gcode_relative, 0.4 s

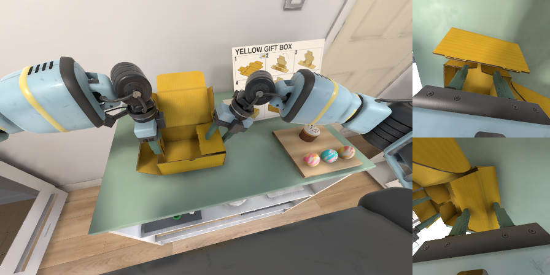R 505 -115 80, 5 48 -88, -4 -88 -48, 54. L 519 80 87, 2 -1 -100, 100 -3 2, 57. Base. Head -12 50. Camera 204 -17 454, 63 -13 -76, -21 -98 0

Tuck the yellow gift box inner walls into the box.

T1 G91 G1 X1.7 Y-1.1 Z-17.9 A-13.9 B-9.6 C-2.2 S39.7
T2 G91 G1 X0.0 Y0.0 Z0.0 A0.0 B0.0 C0.0 S58.0
